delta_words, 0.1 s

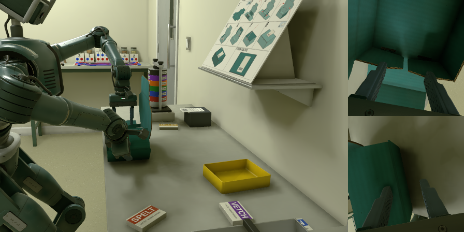R -147 395 1029, 14 68 72, 17 70 -69, 43. L -208 382 1329, 0 100 0, -97 0 -24, 59. Base. Camera 464, 1 26 97, 100 -2 0

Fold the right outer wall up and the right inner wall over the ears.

R left 5 up 8 away 26 tipaway 0 open 9 L down 5 away 1 tipaway 0 open 1 B500500500
